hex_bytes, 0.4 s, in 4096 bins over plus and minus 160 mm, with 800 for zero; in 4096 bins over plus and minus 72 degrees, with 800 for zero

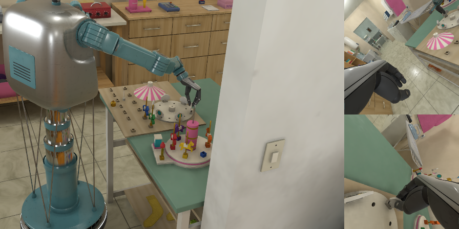R 175 1014 1898, -2 94 -34, 99 -3 -16, 1, tips 15 38 124, 21 53 126, 5 54 126. L -384 864 2332, 3 100 3, -96 3 -29, 18, tips 15 -30 124, 21 -63 125, 4 -63 125. Base. Camera 1084, 4 50 87, 100 -7 0

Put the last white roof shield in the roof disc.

8288078647E97F880AFED800800800800800800800800800800800800800800800CF2800800800800800800800800800800800800
